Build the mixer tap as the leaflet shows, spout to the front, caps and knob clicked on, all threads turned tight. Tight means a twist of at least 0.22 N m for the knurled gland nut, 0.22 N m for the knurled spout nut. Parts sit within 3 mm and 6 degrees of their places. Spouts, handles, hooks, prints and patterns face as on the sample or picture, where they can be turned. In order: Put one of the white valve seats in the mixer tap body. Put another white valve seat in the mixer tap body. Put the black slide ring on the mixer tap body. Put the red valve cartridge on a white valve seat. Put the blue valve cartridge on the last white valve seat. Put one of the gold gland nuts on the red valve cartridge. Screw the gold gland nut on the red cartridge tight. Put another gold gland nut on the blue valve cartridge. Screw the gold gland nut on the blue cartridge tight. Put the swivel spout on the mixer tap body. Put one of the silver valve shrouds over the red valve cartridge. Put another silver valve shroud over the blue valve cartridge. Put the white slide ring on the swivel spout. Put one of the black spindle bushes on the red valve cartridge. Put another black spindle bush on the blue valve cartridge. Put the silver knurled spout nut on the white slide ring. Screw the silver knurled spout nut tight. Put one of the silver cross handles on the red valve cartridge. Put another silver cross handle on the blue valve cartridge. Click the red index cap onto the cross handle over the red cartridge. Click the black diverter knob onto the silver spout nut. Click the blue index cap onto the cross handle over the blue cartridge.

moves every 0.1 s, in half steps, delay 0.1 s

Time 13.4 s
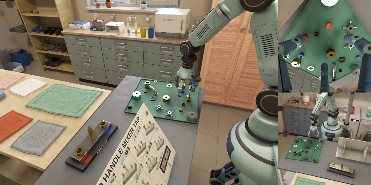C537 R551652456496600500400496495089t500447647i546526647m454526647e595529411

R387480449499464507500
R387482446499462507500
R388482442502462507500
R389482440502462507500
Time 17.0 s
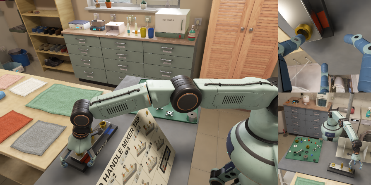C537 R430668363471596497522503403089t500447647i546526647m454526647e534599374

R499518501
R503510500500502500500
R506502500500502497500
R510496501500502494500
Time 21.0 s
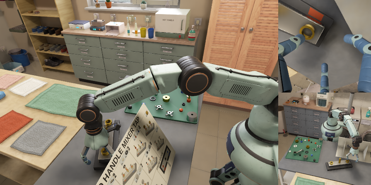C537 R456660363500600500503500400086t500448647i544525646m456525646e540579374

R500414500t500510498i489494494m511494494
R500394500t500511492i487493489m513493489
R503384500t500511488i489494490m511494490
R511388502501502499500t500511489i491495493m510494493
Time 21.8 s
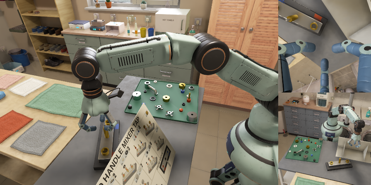C537 R464621365500600500499500400035t500472633i521512632m479512632e548562375

R609454534501508499500t500498501i495497498m505497498
R617470541501508499500t500510494i484490489m516491489
R615484545500508497500t500504498i495497498m505497498
R616492551500510497500t500503501i505503503m495503503
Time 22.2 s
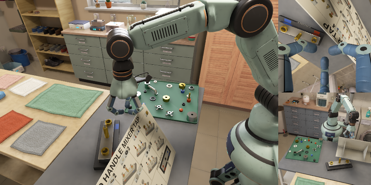C537 R492611373499600500492500400013t500479630i510506627m490506627e577533382

R613502560500510497500t500498503
R609508564501510499500
R605514568501510499500
R601518573500510497500
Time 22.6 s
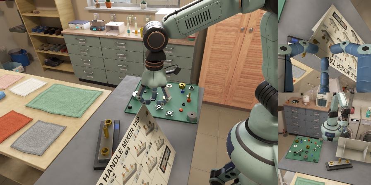C537 R517613387499600500485500401029t500478633i519511633m481511633e599523387

R596524579500510497500
R590528585501512499500
R586532589501512499500
R581536592501510499500
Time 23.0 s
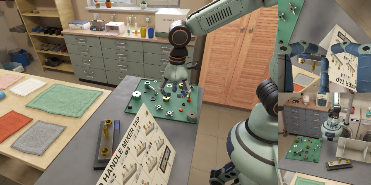C537 R538619404499600499476499403029t500477633i520511633m481511633e615520388

R573540596503510497500
R569544600503512497500
R563546603501512499500
R558550606501510499500
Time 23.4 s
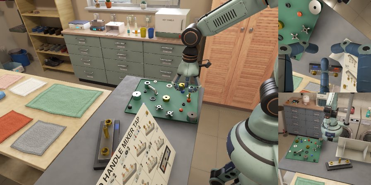C537 R553628425499600499468499405029t500477633i520511633m480511633e617520388

R552554609504510498500
R545556608504510498500
R542558608501510499500
R538562610501510499500
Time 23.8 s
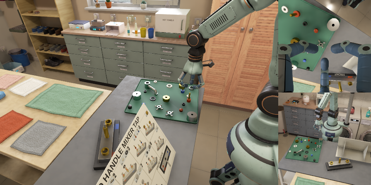C537 R563638445500600499462499407029t500477633i520511633m480511633e611521395

R532568610504510498500
R529574608503510500500
R523578602503510500500
R519584598503508500500
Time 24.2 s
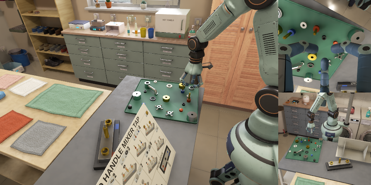C537 R571655470500600499454499411029t500477633i520511633m480511633e600530418

R514588583501508499500
R510588563501508499500
R505574539503506500500
R501554520503506500500
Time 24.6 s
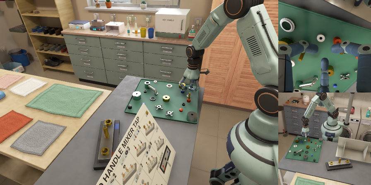C537 R574673484500600499450499414029t500477633i520511633m480511633e595542436

R500530508
hold
hold
hold
R500514500
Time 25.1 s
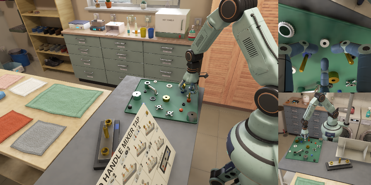C537 R574676485500600500448500414029t500477633i520511633m480511633e593544438

R500526500
R503536500
R503538500
R500530500
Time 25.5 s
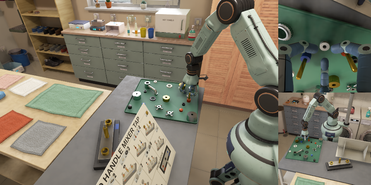C537 R574681485500600500448500414029t500477633i520511633m480511633e592547441

R500520500
R500510500
hold
hold
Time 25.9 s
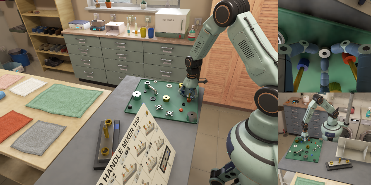C537 R574686485500600500448500414029t500477633i520511633m480511633e591550443

Rt500506500i496497500m504497500
hold
Rt500505500i495497500m505497500
Rt500504500i495498500m505497500
Rt500500499i498499499m502499499
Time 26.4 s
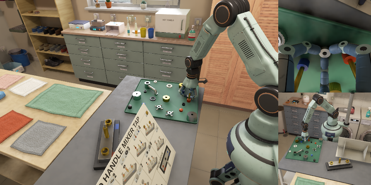C537 R574686485500600500448500414020t500483633i516509633m484509633e591550443

Rt500502497i495497496m505497496
Rt500504496i492495494m508496494
Rt500506497i491495494m509495494
R500496500t500505497i493496495
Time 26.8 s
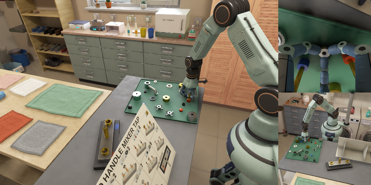C537 R574686485500600500448500414018t500483632i515508632m485508632e591550443

R500476500
R500452500m507495495
R500426500
R497410497
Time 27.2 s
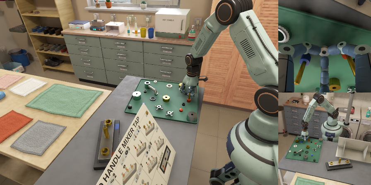C537 R574679485500600500448500414017t500483632i514508632m486508632e594544438

R485420492500498500500
R468444482500494500500
R440458462500490500500
R415462445499486499500
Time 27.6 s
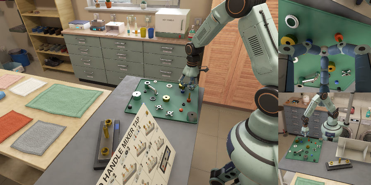C537 R569663482500600501451501413017t500483632i514508632m486508632e595536428

R401464434499482499500
R399470430499480501500
R399472427499478501500
R400474426499478501500
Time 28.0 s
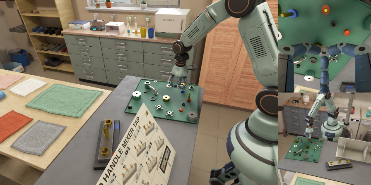C537 R548656467501600501463501407017t500483632i514508632m486508632e588534418

R400476423499478501500
R401478421499476501500
R403480420499476501500
R407482418499476501500t500506496i494495496m506494495
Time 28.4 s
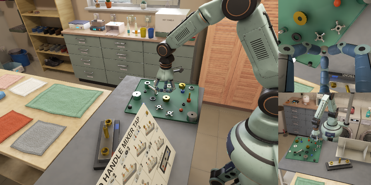C537 R528651453501600501478501402017t500483632i514508632m486508632e583535412

R408484417499474501500
R410486415497474500500
R409488412497474500500
R412492412499474501500
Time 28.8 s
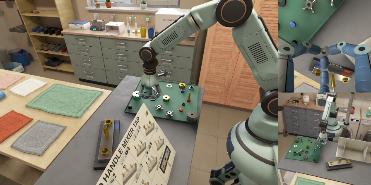C537 R505647432501600500500500400017t500483632i514508632m486508632e572540404

R413494408499474501500
R415496406499474501500
R418502406499476501500
R419506405499476501500
